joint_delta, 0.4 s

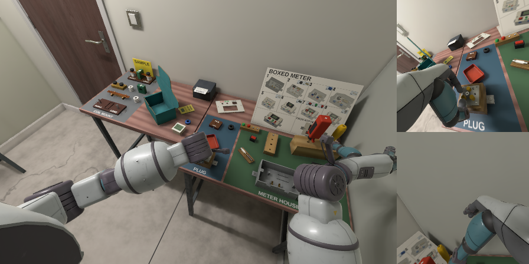R joints 1 10 -4 133 -56 -78 113, 538 -396 275, 86 -30 -41, -21 -95 24, 119, tips 21 -14 152, 30 130 154, 6 130 155. L joints 31 35 -52 119 5 -92 73, 552 112 49, 2 -1 -100, -95 -31 -1, 9, tips 24 -38 133, 26 -79 135, 9 -55 92. Torso joints 569. Camera 103 18 726, 64 15 -75, 22 -97 0

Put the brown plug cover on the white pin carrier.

L518500512526522463490499t500500500i501500500m500500500
